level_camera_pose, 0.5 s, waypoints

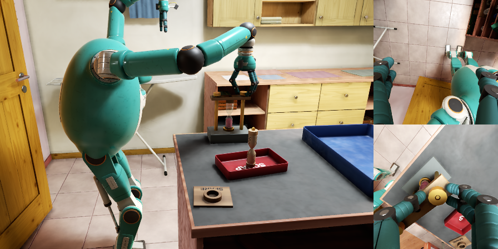R 229 286 1190, 0 100 0, 82 0 -58, 32, tips 0 -25 145, 12 25 147, -12 23 146. L -126 59 1737, 0 100 0, 16 0 -99, 126, tips 0 75 145, 12 -74 147, -12 -74 147. Base. Camera 1355, 0 34 94, 100 1 0
R557572547500600500582500442032t500500500i500500500m500500500 L469515684500600500516500401126t500500500i500500500m500500500 B500500500

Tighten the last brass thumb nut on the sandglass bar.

R557572547500600500584500555033m500502501
